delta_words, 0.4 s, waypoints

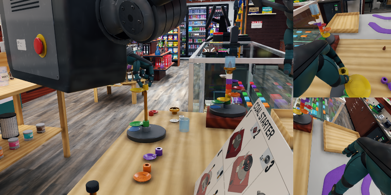R 371 97 658, 0 100 0, 70 0 71, 96, tips 15 -12 123, 21 106 124, 4 106 125, -13 107 122. L -11 212 1049, 9 90 -42, -97 -1 -23, 9, tips 15 -30 124, 15 -64 125, 7 -45 63, -10 -43 56. Base. Camera 437, -1 25 97, 100 2 0

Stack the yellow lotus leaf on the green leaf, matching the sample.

L down 67 tipaway 0 close 9t501487496i502513496r500500500
